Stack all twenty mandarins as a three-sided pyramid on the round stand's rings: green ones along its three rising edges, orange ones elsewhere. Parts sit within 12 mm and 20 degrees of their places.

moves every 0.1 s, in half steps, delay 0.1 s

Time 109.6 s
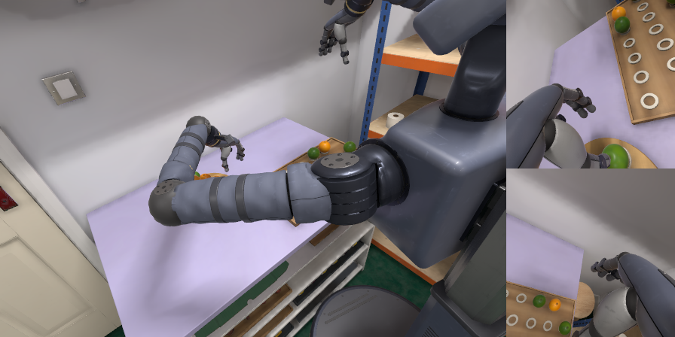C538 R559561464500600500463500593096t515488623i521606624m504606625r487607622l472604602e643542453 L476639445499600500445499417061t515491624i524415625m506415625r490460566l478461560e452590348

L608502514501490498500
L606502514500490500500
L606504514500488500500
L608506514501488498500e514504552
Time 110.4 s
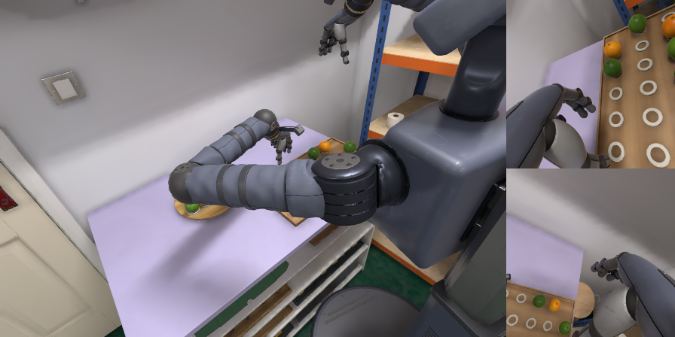C538 R559561464500600500463500593096t515488623i521606624m504606625r487607622l472604602e643542453 L522641451499600500459499409061t515491624i524415625m506415625r490460566l479461559e459594369

L606510514500488500500
L607510512500490500500e551518579
L607512512500490500500e558518579
L606514514500488500500e567522577
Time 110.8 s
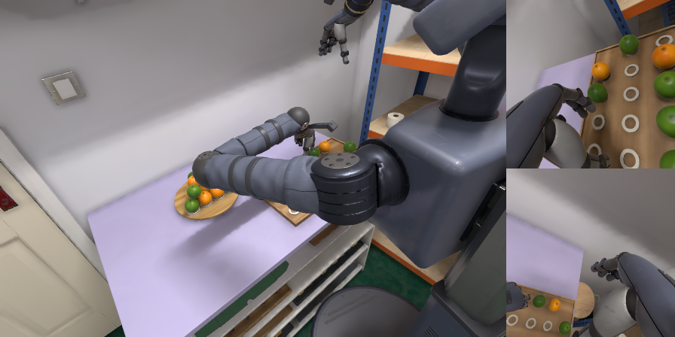C538 R559561464500600500463500593096t515488623i521606624m504606625r487607622l472604602e643542453 L545644454499600500467499406061t515491624i524415625m506415625r490460566l479461559e470598386

L607516515501488498500e576526574
L606516514501488498500e579520569
L604518513502488501500e587522564
L604518513502488501500e593522559
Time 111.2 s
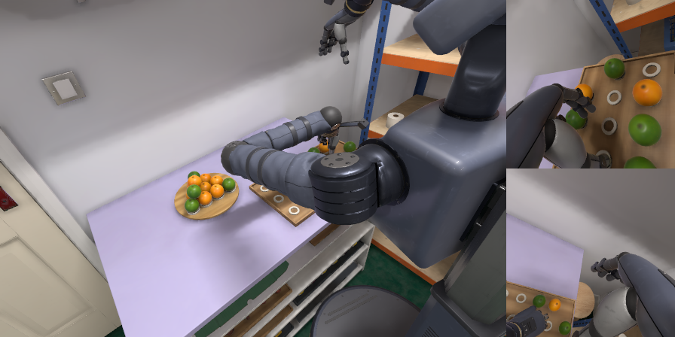C538 R559561464500600500463500593096t515488623i521606624m504606625r487607622l472604602e643542453 L567647457499600500476500403061t515491624i524415625m506415625r490460566l479461559e487603401

L598522511500490500500
L587524509500490500500
L565526507500490500500
L543524504500492500500
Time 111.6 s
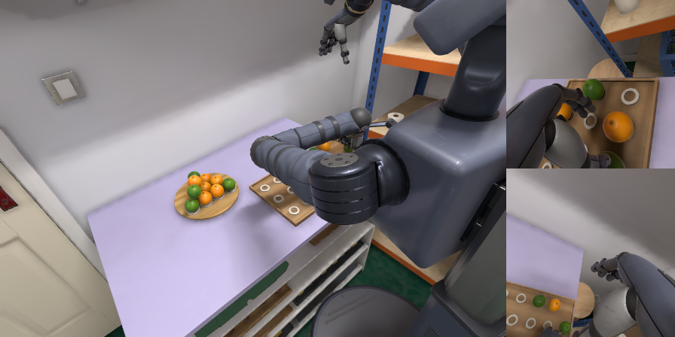C538 R559561464500600500463500593096t515488623i521606624m504606625r487607622l472604602e643542453 L584652459499600500482499402061t515491624i524415625m506415625r490460566l479461559e501607408

L519514503
L504504501503498499500
hold
L498500499500500500500
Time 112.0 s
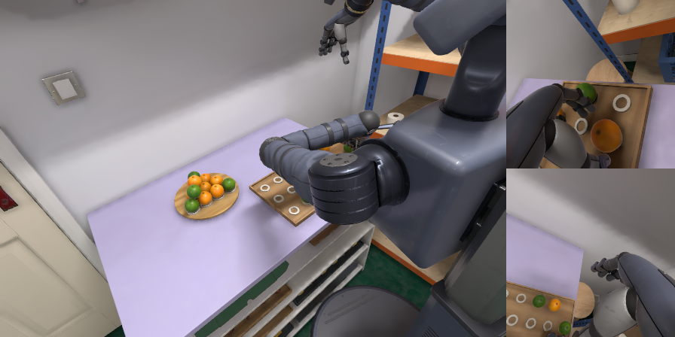C538 R559561464500600500463500593096t515488623i521606624m504606625r487607622l472604602e643542453 L588654460499600500486500401061t515491624i524415625m506415625r490460566l479461559e507609410

hold
hold
L501518503501500498500t500499500i500501500m500501500
L501536506m500501500
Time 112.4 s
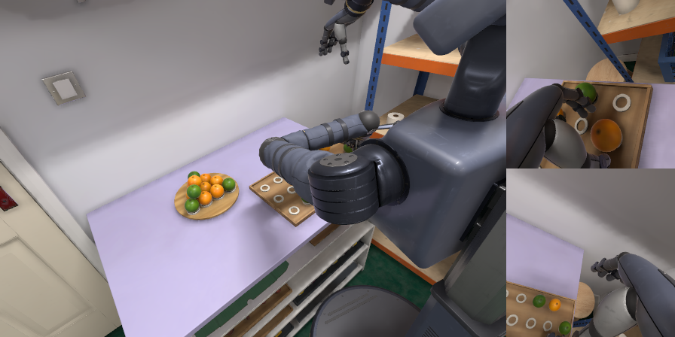C538 R559561464500600500463500593096t515488623i521606624m504606625r487607622l472604602e643542453 L588656460500600500486500401061t515491624i524416625m506415625r490460566l479461559e507610410

L499544504t501495500i500503500m500503500
L499538502t500497500i500504500m500503500e502512494
L500526500t500489500i500511500m500511500
L500512500t500489500i500512500m500512500
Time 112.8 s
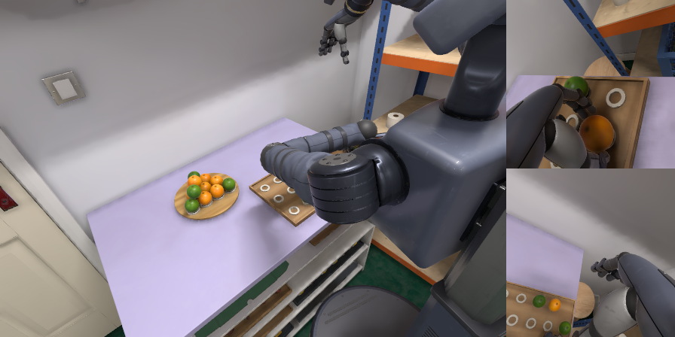C538 R559561464500600500463500593096t515488623i521606624m504606625r487607622l472604602e643542453 L588663461500600500486500401054t515488624i524419625m506418625r490460566l479461559e508613408

Lt500494500i500510500m500511500
Lt501496499i499499499m500499499
Lt501489498i499502499m500501498r500500498l500500498
L498496499t502482497i499504499m500504498r500500497
L498480499t501484497i499506499l501500497
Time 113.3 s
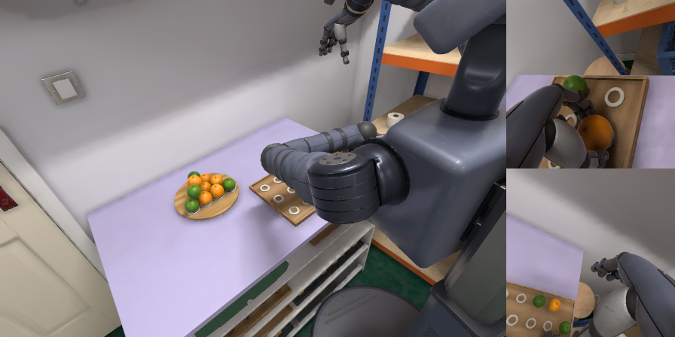C538 R559561464500600500463500593096t515488623i521606624m504606625r487607622l472604602e643542453 L588664461500600500486500401045t515484624i524424625m506423625r490460565l479461558e508613408

L496464499t501483497i499510499m500509498r500500497
L478448497i499511499m499510498r500500497l501500498
L457438493l500500498
L431442488498498499500r500500497l500500498e435464486
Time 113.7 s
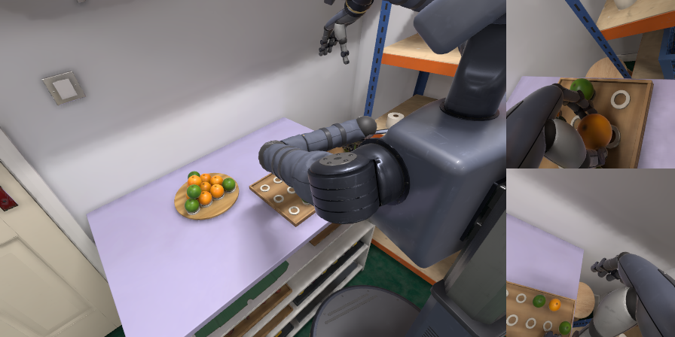C538 R559561464500600500463500593096t515488623i521606624m504606625r487607622l472604602e643542453 L585656460500600500486500401042t515482624i524424625m506424625r491460561l479461556e503609408

L411452482
L399462482500498500500m500508498r500499497l500499498
L398472481500498500500
L397478483
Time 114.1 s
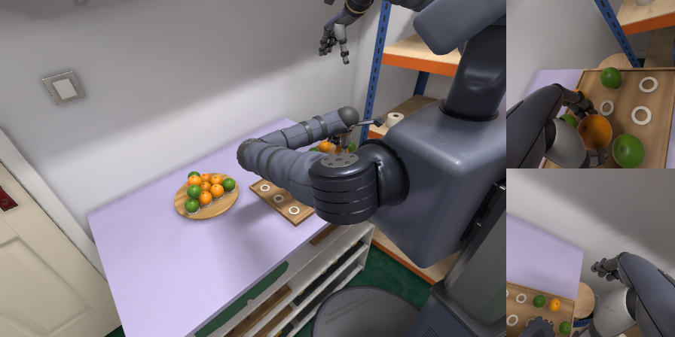C538 R559561464500600500463500593096t515488623i521606624m504606625r487607622l472604602e643542453 L566646457500600501487501401042t515482624i524425626m506425625r491460558l479460553e485604400

L395482481r499499499l500499498e420476436
L395484481500498500500e423472431
L393486480
L393488480499498502500r500499499
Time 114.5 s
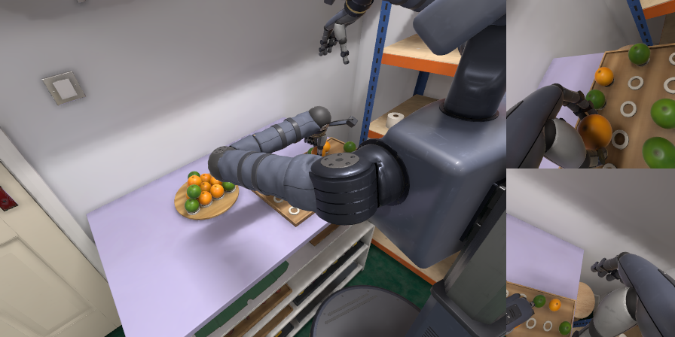C538 R559561464500600500463500593096t515488623i521606624m504606625r487607622l472604602e643542453 L543642453501600501488501401042t515482624i524425626m506425625r490459557l478459551e468599384

L393492480
L396494480500498500500
L395494481
L395494481498498499500e464476417
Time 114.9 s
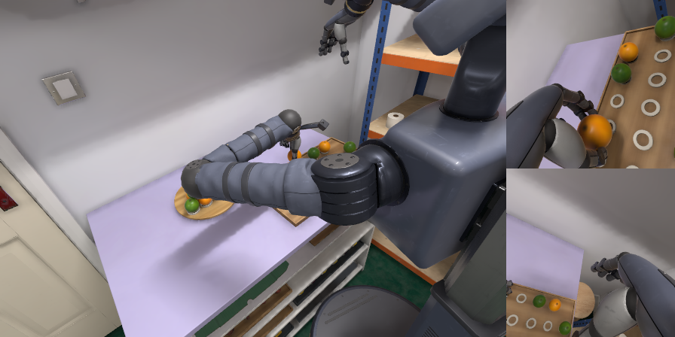C538 R559561464500600500463500593096t515488623i521606624m504606625r487607622l472604602e643542453 L521641449500600501489501401042t515482624i524425626m506425625r490458556l478459551e458596366

L393498480e472474422
L393498480499498502500e477478423
L393500480e482482426
L395500481500498500500e488484435
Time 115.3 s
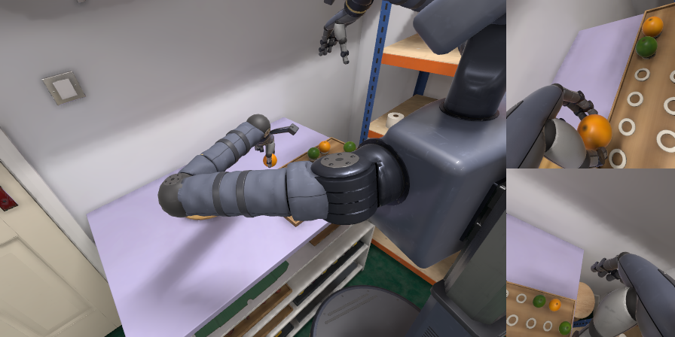C538 R559561464500600500463500593096t515488623i521606624m504606625r487607622l472604602e643542453 L498640445500600500491500400042t515482624i524425626m506425625r490458556l478459551e453591350

L392500482500496500500e492488440
L393502480t500484497r500499499e495486446
L395504481500498500500
L395506481
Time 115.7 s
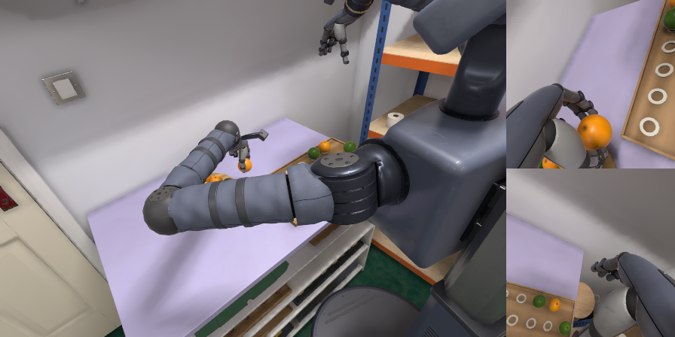C538 R559561464500600500463500593096t515488623i521606624m504606625r487607622l472604602e643542453 L475641440500600500492500400042t514482624i524425626m506425625r490458556l478459551e451588338

L395508481500498500500
L402508481
L413508484502498501500
L432512487
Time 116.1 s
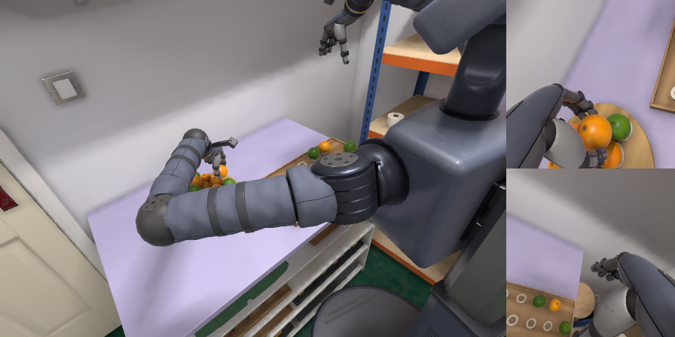C538 R559561464500600500463500593096t515488623i521606624m504606625r487607622l472604602e643542453 L453642437501600500493500400042t514482624i524425626m506425625r490457556l478459551e451588333

L452514490499498502500
L476508496
hold
hold
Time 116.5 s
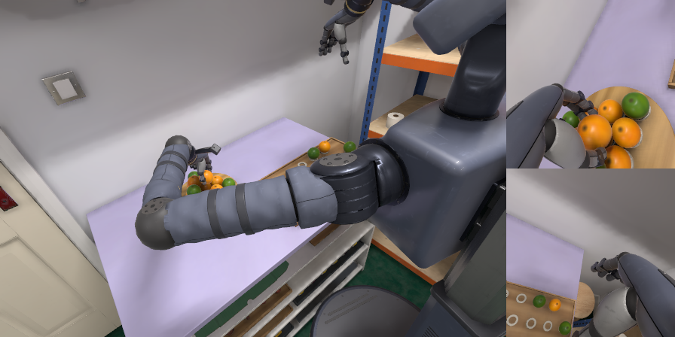C538 R559561464500600500463500593096t515488623i521606624m504606625r487607622l472604602e643542453 L444645435500600500494500400042t514482624i524425626m506425625r490457556l478459551e451588333

hold
L498516496
L494534494
L494538494
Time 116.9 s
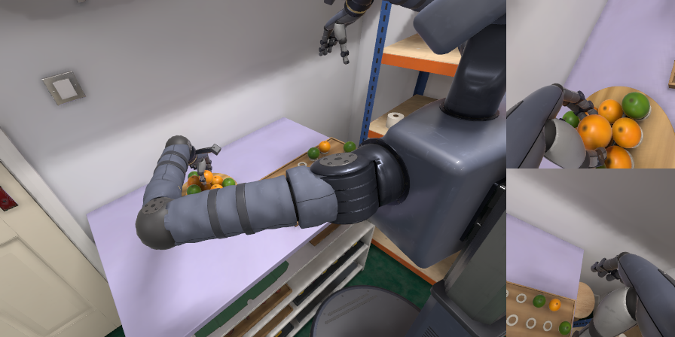C538 R559561464500600500463500593096t515488623i521606624m504606625r487607622l472604602e643542453 L444647435500600500495500400042t514482624i524425626m506425625r490457556l478459551e451589333

L494530498t501488499i499507499m500506499
L496520499t500496500i500502500m500502500
L500510500t500501500i500499500m500499500
Lt500501500i500498500m500498500
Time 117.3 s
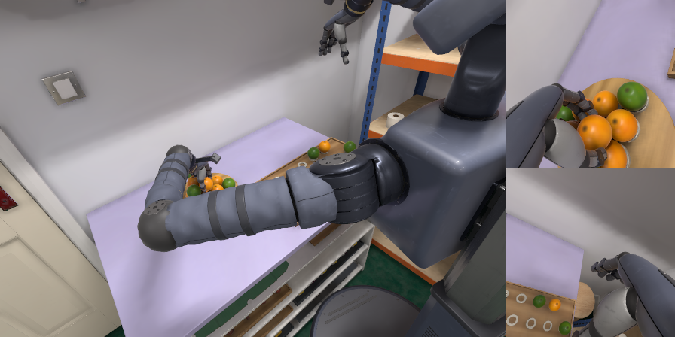C538 R559561464500600500463500593096t515488623i521606624m504606625r487607622l472604602e643542453 L443653434500600500495500400044t514483625i524425626m506424625r490457556l478459551e452590333

L501500498t500503500i500497500m500497500
L500496500t500503500i500496500m500496500
L500490500t501504500i500494500m500495500r500501504l500500503
L503478502i500496500l500501503
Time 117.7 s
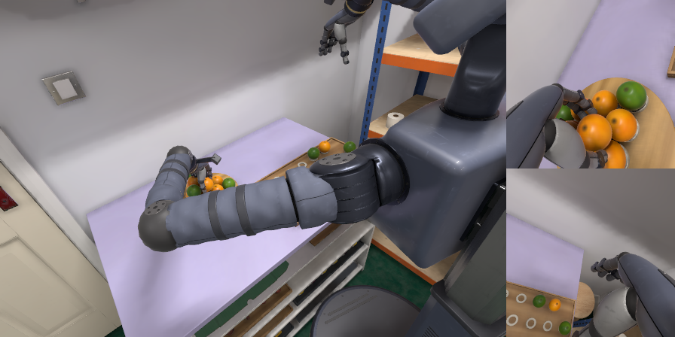C538 R559561464500600500463500593096t515488623i521606624m504606625r487607622l472604602e643542453 L443653434500600500495500400050t514486624i524421626m506421625r490457556l478459551e452590333

L511466505t501503500i500497500m500497500r500502507l501502506
L537466517t501503500i500497500m500497500r500501503l500501504e498488506
L566472531l500500503e499494521
L589480544500498500500r500500502l500500502e499500531
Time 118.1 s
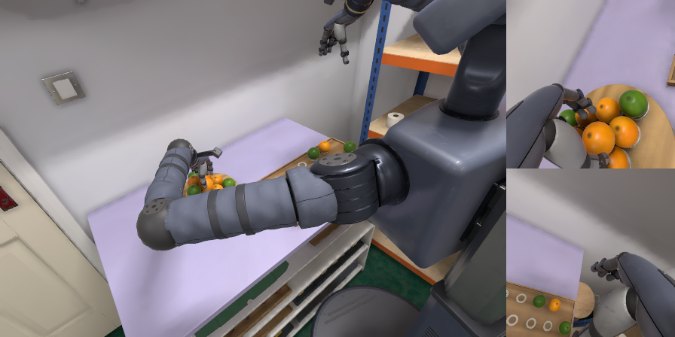C538 R559561463500600500463500593096t515488623i521606624m504606625r487607622l472604602e643542453 L448646437500600500495500400059t515490624i524416626m506416625r490459562l478460557e451588335

L600486549e501506546
L602492548500498500500e503506554
L604494549r500500502l500500501
L604496549500498500500
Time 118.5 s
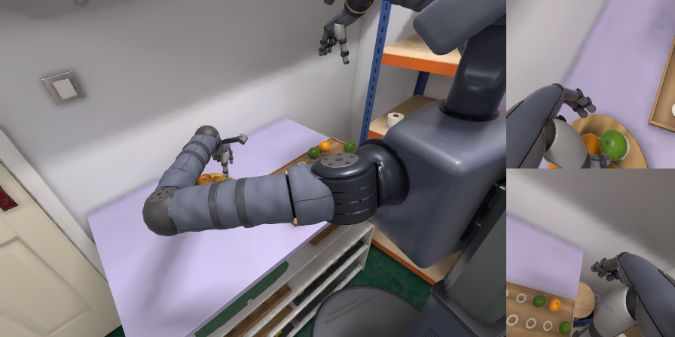C538 R559561464500600500463500593096t515488623i521606624m504606625r487607622l472604602e643542453 L469644447500600500496500400061t515491624i524415626m506415625r490459564l478460558e452590346

L603498551r500500502
L603500551501498498500l501501501
L604500549
L604502549500498500500
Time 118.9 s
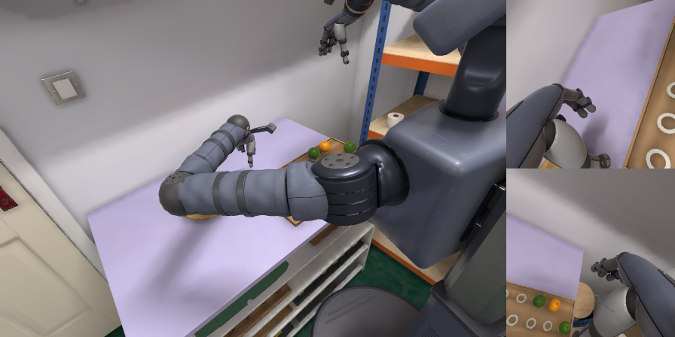C538 R559561464500600500463500593096t515488623i521606624m504606625r487607622l472604602e643542453 L492643458500600500497500400061t515491624i524415626m506415625r490459566l479461559e456594363

L602502548e538510587
L601504550500498500500e544508586
L601504550e553510587
L604508549502498501500e560514584
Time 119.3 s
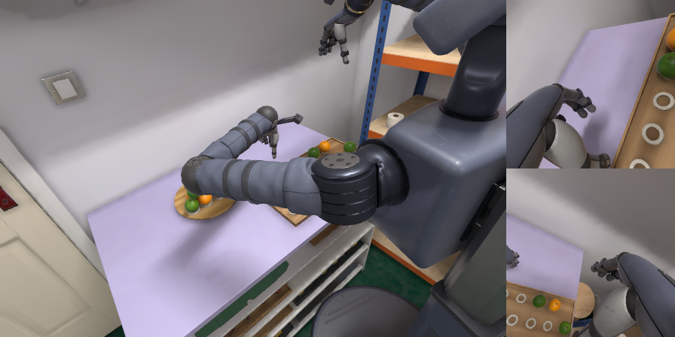C538 R559561464500600500463500593096t515488623i521606624m504606625r487607622l472604602e643542453 L514644468500600500499500400061t515491624i524415626m506415625r490459566l479461560e466596381

L604506549502498501500e566512582
L602508548500498500500e571512575
L601510550500498500500e577508572
L602512548502498501500
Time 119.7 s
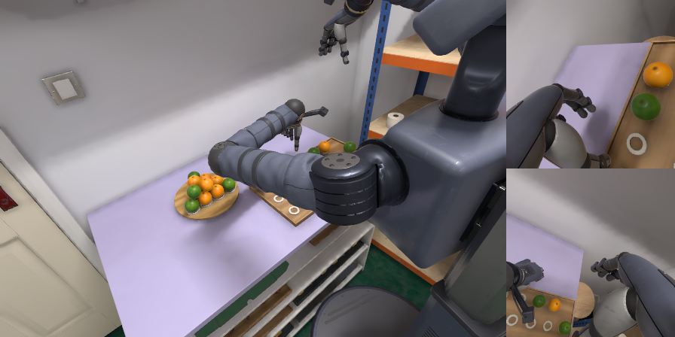C538 R559561464500600500463500593096t515488623i521606624m504606625r487607622l472604602e643542453 L536646479500600500500500400061t515491624i524415626m506415625r490459566l479461560e481598398

L601514547502498501500
L595518545501498498500
L584520540501498498500
L562522529
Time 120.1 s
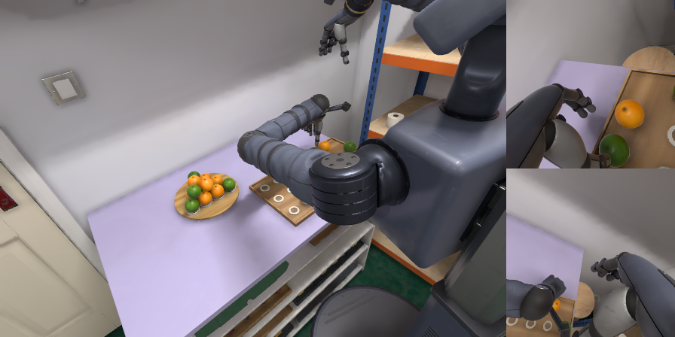C538 R559561464500600500463500593096t515488623i521606624m504606625r487607622l472604602e643542453 L557649489500600500502500400061t515491624i524415626m506415625r490459566l479461560e500601409

L540524519502498501500e544504517
L518516509
hold
L500500500
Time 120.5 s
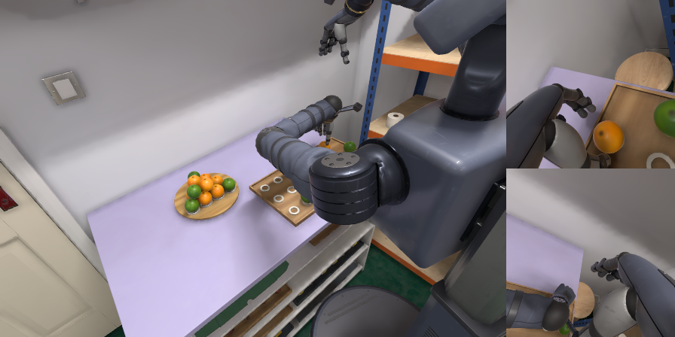C538 R559561464500600500463500593096t515488623i521606624m504606625r487607622l472604602e643542453 L564653493500600500503500400061t515491624i524415626m506415625r490459566l479461560e506602412

hold
L500504500t500499500i500501500m500501500
L500522500t500496500m500502500
L500544500t500498500i500502500
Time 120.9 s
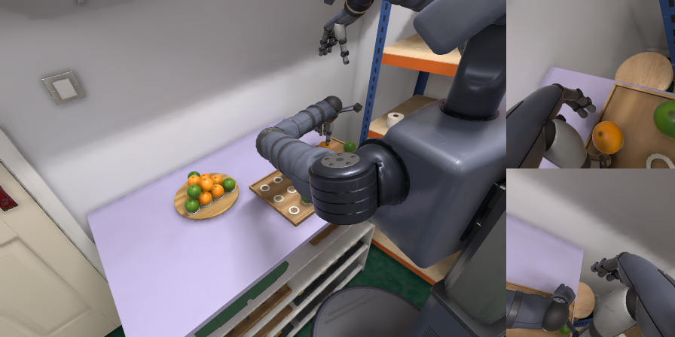C538 R559561464500600500463500593096t515488623i521606624m504606625r487607622l472604602e643542453 L564655493500600500503500400059t515490624i524415626m506416625r490459566l479461560e506603412

L500548500t500496500i500501500m500502500
L500542500t500491499i500504499m500505499r500500498l500499498
L497526501501498498500t500493500i500506500m500507500r499500500l500499500
L500514500t500490500i500512500m500512500
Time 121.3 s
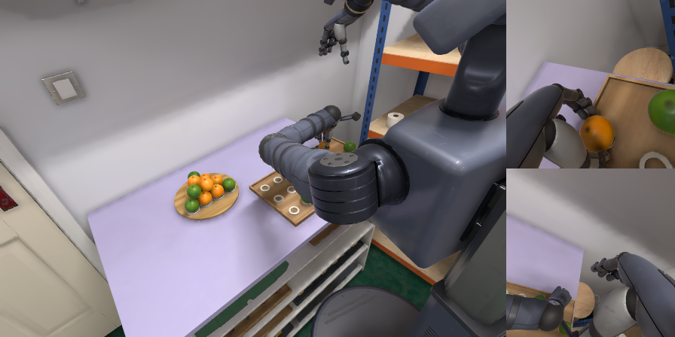C538 R559561464500600500463500593096t515488623i521606624m504606625r487607622l472604602e643542453 L564664493500600500503500400049t515484624i524419625m506421625r490460565l479461559e508607410

L500504500500500500500t500501500i500505500m500504500r500500501l500500501
L500502500t500494499i500500499m500500499r500500499l500500499
L500500500t501486497i499501499m500502498r500500497l500500497
L498494499t501481497i499504500m500504499
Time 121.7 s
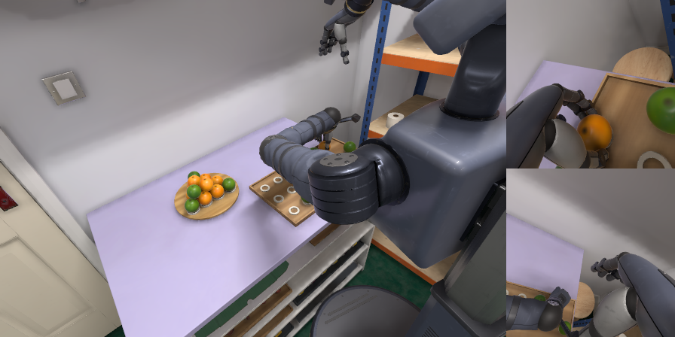C538 R559561464500600500463500593096t515488623i521606624m504606625r487607622l472604602e643542453 L564664493500600500503500400046t515484624i524423625m506423625r490460565l479460559e508608410

L498478499t501484498i499505500m500506499r500500497l501500497
L494462498500498500500t501485497i499510499m500510498r500500497l501499498
L478444493500492500500t501485497i499511498m500512497l501499498e474472500
L458434484500486500500r500500497l500500498e455466492
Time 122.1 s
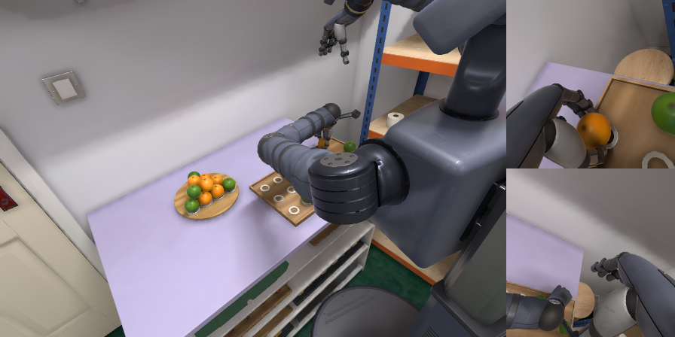C538 R559561464500600500463500593096t515488623i521606624m504606625r487607622l472604602e643542453 L562657492500600500506500400042t515480624i524423625m506423625r490460561l479460555e505604411

L431436474500480500500m500510498l500500498e441466485
L409448467500478500500
L399458465498476499500t501483497i499508499r500499497l500499498
L395466463498474499500
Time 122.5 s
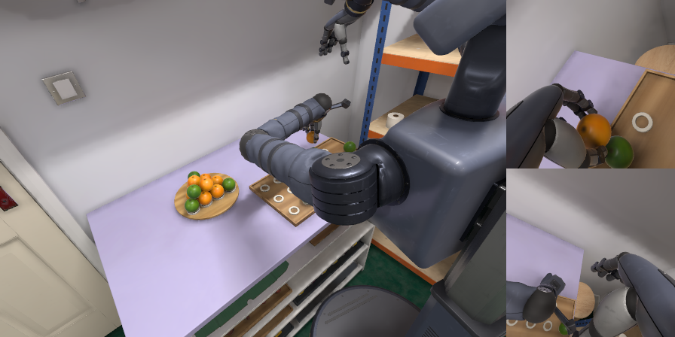C538 R559561464500600500463500593096t515488623i521606624m504606625r487607622l472604602e643542453 L545645486501600501522501402042t515481624i524424625m506424625r490460559l478459553e490599405

L394474462499474502500
L394480462499476502500r500499499l500499499e435486450
L392484460498476499500e437484447
L392486460498476499500e442488446
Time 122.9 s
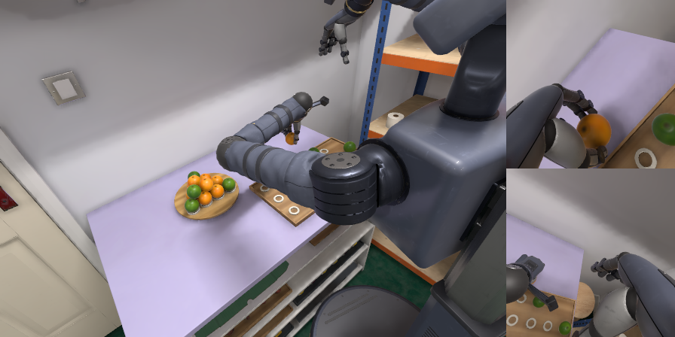C538 R559561464500600500463500593096t515488623i521606624m504606625r487607622l472604602e643542453 L522641478501600501539500408042t515481624i524424625m506424625r490458557l478458551e476596394

L392488460499476502500r500499499e448490444
L392490460499476502500e452490442
L392492460500476500500e456492440
L392496460498474499500e460492440
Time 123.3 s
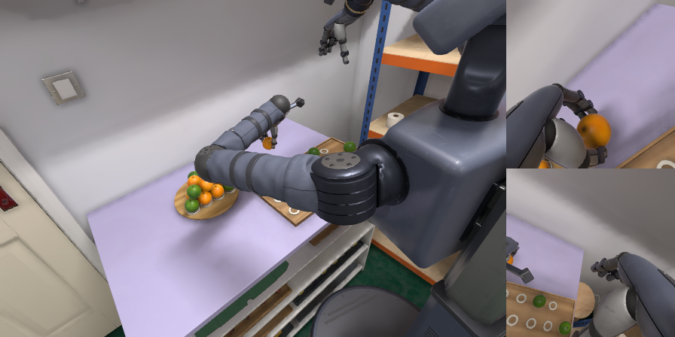C538 R559561464500600500463500593096t515488623i521606624m504606625r487607622l472604602e643542453 L498638469500600501555500417042t515481624i524424625m506424625r490458556l478458551e465595381

L392498460500474500500e465492441
L391498462500476500500e467490440
L392500460499476502500
L392502460499476502500
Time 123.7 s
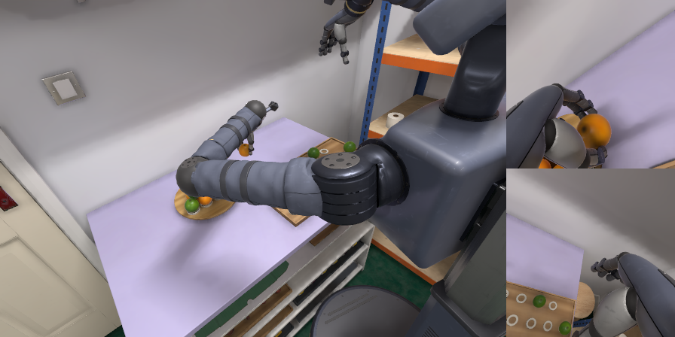C538 R559561464500600500463500593096t515488623i521606624m504606625r487607622l472604602e643542453 L478638462501600501568500427042t515481624i524424625m506424625r490457556l478458551e460593372

L394508462500476500500
L393510463500476500500
L402514464500474500500
L412516466499474502500e491494473
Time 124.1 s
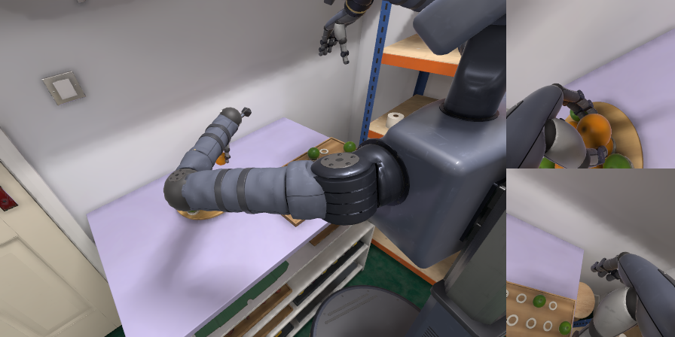C538 R559561464500600500463500593096t515488623i521606624m504606625r487607622l472604602e643542453 L453641453501600500582500442042t515481624i524424625m506424625r490457556l478458551e455593359

L434520476499478502500
L457522486500484500500
L480514494500490500500
L493504496
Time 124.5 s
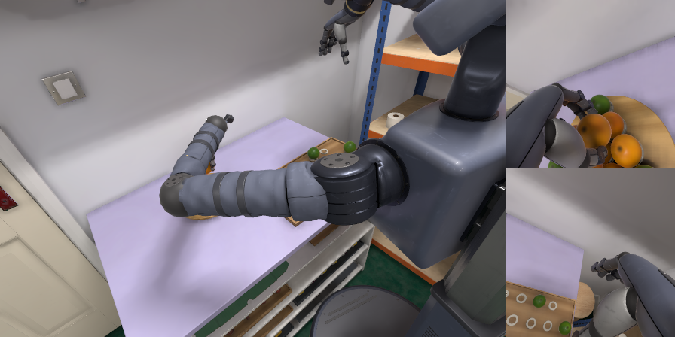C538 R559561464500600500463500593096t515488623i521606624m504606625r487607622l472604602e643542453 L442645449501600500588499453042t515481624i524424625m506424625r490457556l478458551e454593356

L501500498t500483496
hold
L502502501
L501516498
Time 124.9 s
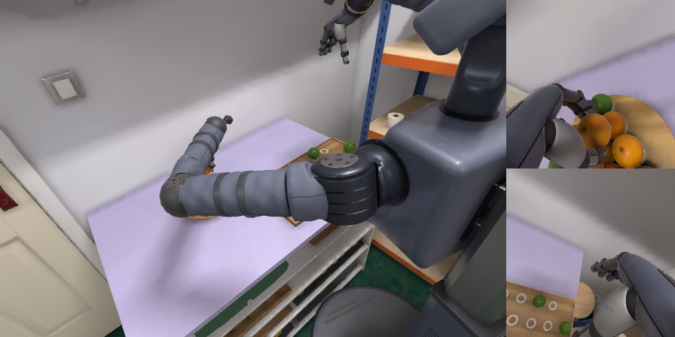C538 R559561464500600500463500593096t515488623i521606624m504606625r487607622l472604602e643542453 L442645449500600500588500453042t515481624i524424625m506424625r490457556l478458551e454593356

L501532496
L500536493
L499530494t500487498i500506500m500507499
L501518496t500496500i500502500m500502500
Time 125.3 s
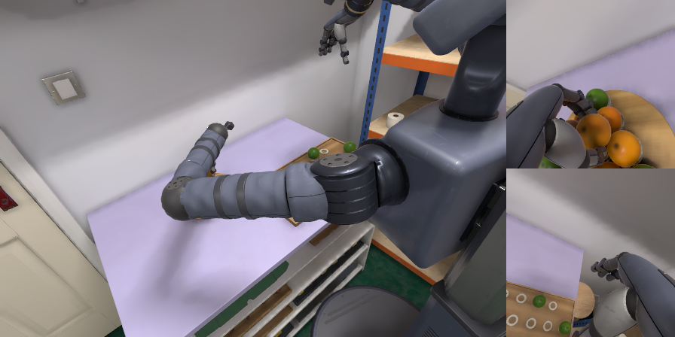C538 R559561464500600500463500593096t515488623i521606624m504606625r487607622l472604602e643542453 L442652448500600500588500453042t515481624i524424625m506423625r490457556l478458551e455596356

L501508498t500501500i500499500m500499500
Lt500502500i500498500m500498500
Lt500503500i500497500m500497500
L500496500t500504500i500496500m500496500
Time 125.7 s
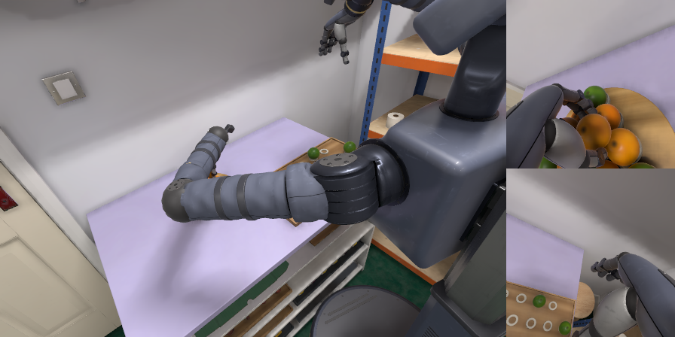C538 R559561464500600500463500593096t515488623i521606624m504606625r487607622l472604602e643542453 L442653448500600500588500453047t514483624i524421626m506421626r490457556l478458551e455596355

L500492500t501505500i499496500m500496500r500500503l501502502
L502478501i500498500m500498500r500501504l500501503
L508464503500502500500r500502507l501502505
L532458509500510500500r500501504l500501503
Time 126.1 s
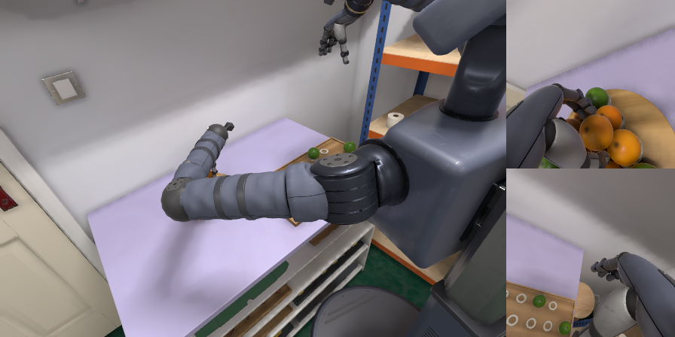C538 R559561464500600500463500593096t515488623i521606624m504606625r487607622l472604602e643542453 L443649448500600500588500453055t515488624i524418626m506417626r490459560l478460554e454595355

L560462518500520500500t500503500i500497500m500498500r500500504
L583472526500528500500r500500502l500500502e502488518
L596480532500532500500
L602486534500534500500r500500502
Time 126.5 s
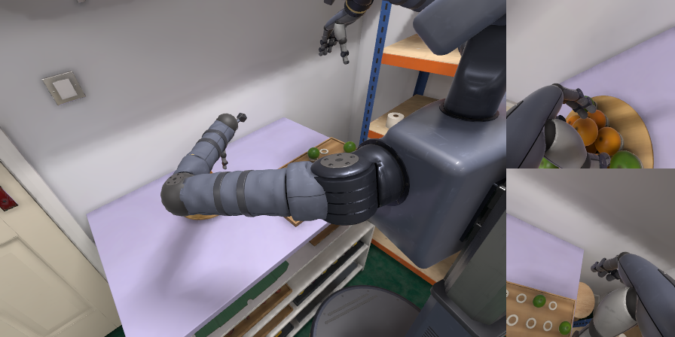C538 R559561464500600500463500593096t515488623i521606624m504606625r487607622l472604602e643542453 L459642453500600500578500437060t515490624i524416626m506416626r490459564l478460557e455593359

L605492533500534500500l500500502
L604496535500534500500r500500502
L602500534500534500500r500501501e518504545
L603502532500534500500e520504546
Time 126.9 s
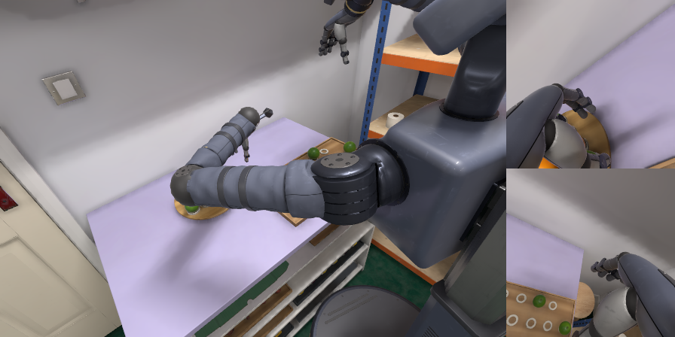C538 R559561464500600500463500593096t515488623i521606624m504606625r487607622l472604602e643542453 L481641460500600500559500420060t515491624i524415626m506416626r490459566l478460559e458595368

L603504532500532500500e523506549
L605506533501534498500e526510548
L604506535501534498500e531508551
L603510532500534500500
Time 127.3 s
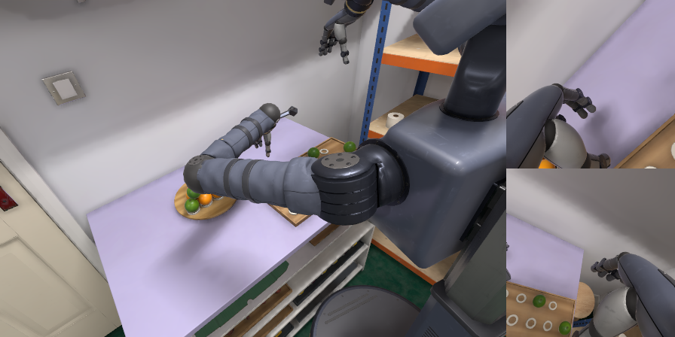C538 R559561464500600500463500593096t515488623i521606624m504606625r487607622l472604602e643542453 L503642467500600500538500407060t515491624i524415626m506416626r490460566l478460559e464596379

L602510534500534500500
L601512532500534500500
L603514532501534498500
L602516531501532498500e547504552
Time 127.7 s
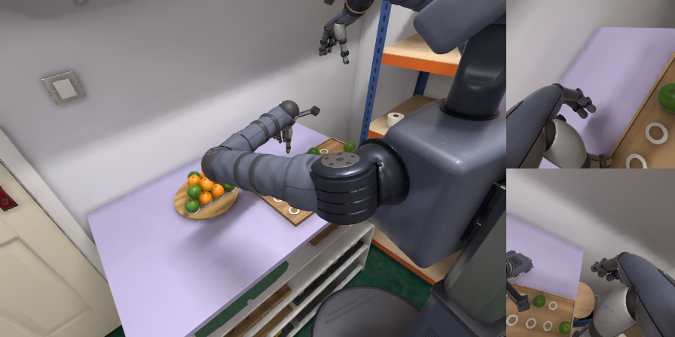C538 R559561464500600500463500593096t515488623i521606624m504606625r487607622l472604602e643542453 L525645474500600500513500401060t515491624i524415626m506416626r490460566l478460559e473599390

L599518531500532500500
L592520531500534500500
L583526526501534498500
L562526519503530499500
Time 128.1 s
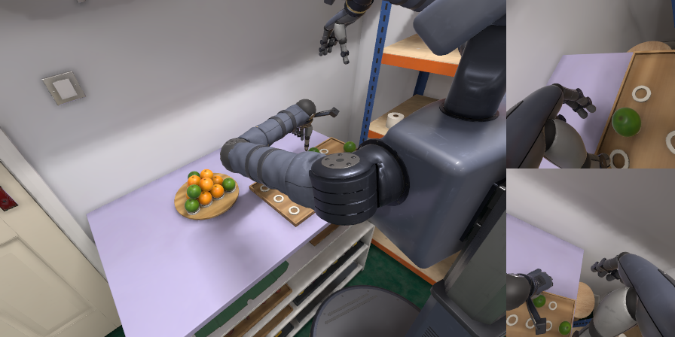C538 R559561464500600500463500593096t515488623i521606624m504606625r487607622l472604602e643542453 L543649480500600500491500400060t515491624i524415626m506416626r490460566l478460559e482600398

L538526511501524498500
L517516507500514500500
hold
hold
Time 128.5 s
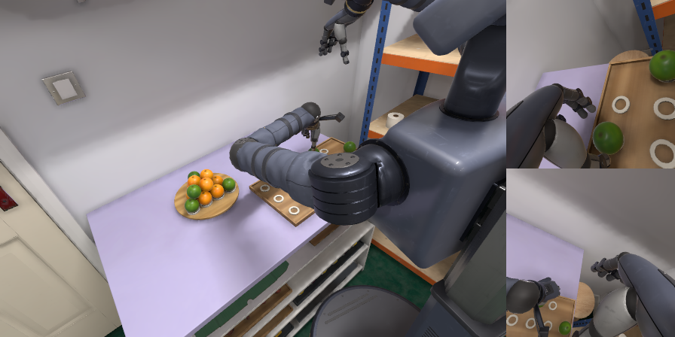C538 R559561464500600500463500593096t515488623i521606624m504606625r487607622l472604602e643542453 L551653483500600500477500403060t515491624i524415626m506416626r490460566l478460559e488602402

hold
hold
L499522497t500499500m500501500
L499544497501498498500t500498500i500502500m500502500
L498552499t500495500
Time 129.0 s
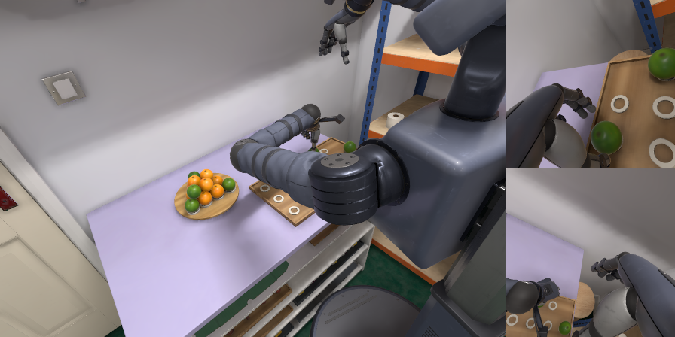C538 R559561464500600500463500593096t515488623i521606624m504606625r487607622l472604602e643542453 L551658482500600500477500403059t515490624i524416626m506416626r490460566l478460559e488605401

L498542499t500497500i500503500m500503500
L500526500t500490500i500510500m500511500
L500512500t500489500i500512500m500512500
Lt500493500i500508500m500507500
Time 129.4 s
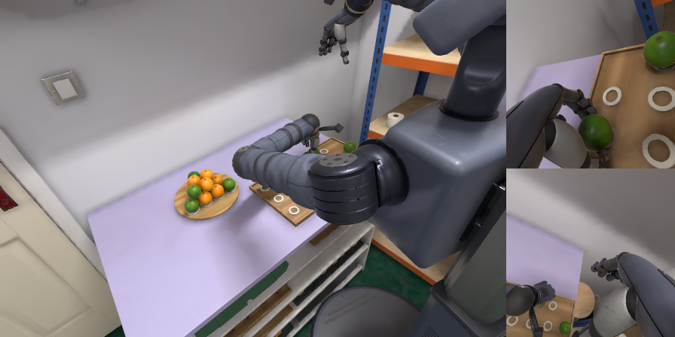C538 R559561464500600500463500593096t515488623i521606624m504606625r487607622l472604602e643542453 L550664482500600501478501403046t515484625i524424626m506424626r490460566l478460559e489608400

Lt500495499i499499499m500500498r500500499
Lt501488498i499501499m500503498r500500497l501500498
L500496500t501483497i499504499m500506498e498490503
L498480499t501485497i499506499r500500497l501499497
